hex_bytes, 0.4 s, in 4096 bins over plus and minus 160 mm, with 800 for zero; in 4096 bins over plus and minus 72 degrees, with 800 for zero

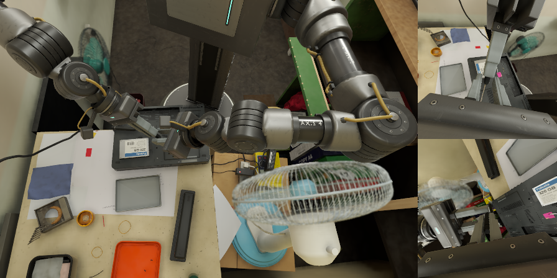R -102 570 245, 67 71 -22, -68 70 22, 10. L -79 585 239, -68 70 22, 31 0 95, 24. Base. Camera 1529, 9 92 37, 99 -10 0

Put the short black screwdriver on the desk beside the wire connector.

7FD7F9801800800800FFF8008008007FB800805FFF800800800
